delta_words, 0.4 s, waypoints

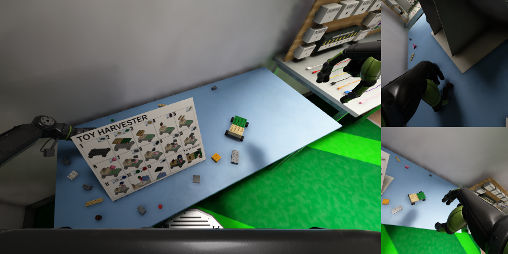R 358 247 301, 0 100 0, -17 0 99, 60, tips 15 9 124, 24 84 125, 6 84 125, -10 40 66, -21 39 60. L -422 632 335, -1 100 -1, -95 -1 -32, 11, tips 17 -28 106, 17 -65 107, 6 -43 74, -10 -40 66, -22 -39 60. Base. Head 0 54. Camera 1415, 0 81 59, 100 0 0

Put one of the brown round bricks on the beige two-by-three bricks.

R right 0t500500500i500500500m500501500r500500500l500500500 L right 1 down 21 away 1 tipaway 0 close 1t500500499i500500500m500500500r500500499l500500500 B500500500
